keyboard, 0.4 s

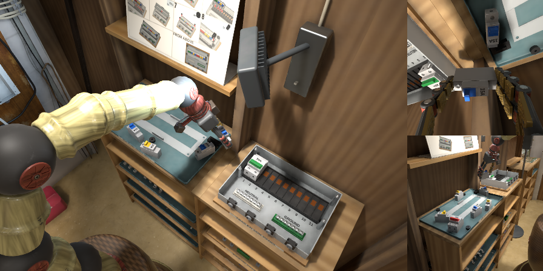R 52 774 604, 42 89 18, -44 3 90, 75. Base. Camera 919, -1 79 61, 100 1 0

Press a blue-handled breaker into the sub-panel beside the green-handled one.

> d44 r11 s45 i1 e16 x10
